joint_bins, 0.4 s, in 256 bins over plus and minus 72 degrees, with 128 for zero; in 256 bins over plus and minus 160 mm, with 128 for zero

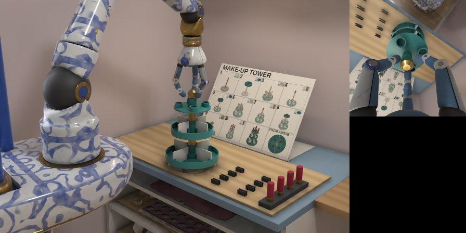R joints -18 27 -8 95 4 58 -87, 526 102 257, 0 0 -100, -11 99 0, 36, tips 0 -26 146, 23 13 146, -23 13 147. Torso joints 583. Camera -367 -973 626, 58 76 -31, 79 -61 0

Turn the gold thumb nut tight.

142 127 146 129 118 128 55 64 128 128 128 128 128 128 128 128 128 128
